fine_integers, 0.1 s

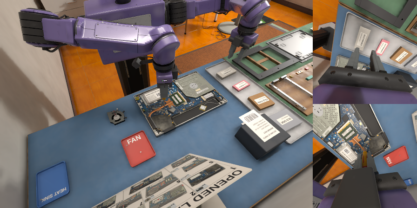R 451 42 934, 0 0 -100, 96 -27 0, 16. L 350 429 922, 0 0 -100, 93 37 0, 34. Base. Camera 846 -97 1390, -60 16 -78, 31 95 -4
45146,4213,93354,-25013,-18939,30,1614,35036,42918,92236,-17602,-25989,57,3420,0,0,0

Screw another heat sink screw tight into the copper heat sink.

45074,4175,92641,-25658,-18054,31,39,35026,42930,92216,-17600,-25986,60,3420,0,3,-1
